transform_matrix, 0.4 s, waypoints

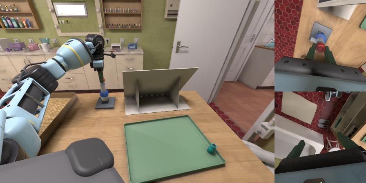R 355 -336 254, 0 0 -100, 0 100 0, 110. L 436 663 186, -1 0 -100, -50 -87 1, 30. Base. Head 48 32. Camera 186 67 480, 57 63 -53, 74 -67 0
right matrix: -1.000 0.000 0.001 0.355 0.000 1.000 0.000 -0.336 -0.001 0.000 -1.000 0.254; gripper: 0.110
left matrix: 0.867 -0.497 -0.010 0.436 -0.498 -0.867 -0.001 0.663 -0.008 0.006 -1.000 0.186; gripper: 0.030
base: 0.000 0.000 0.000
head: 0.836 0.558

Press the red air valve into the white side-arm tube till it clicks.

left matrix: 0.868 -0.497 -0.006 0.436 -0.497 -0.868 0.008 0.663 -0.009 -0.004 -1.000 0.184; gripper: 0.000
head: 0.834 0.558
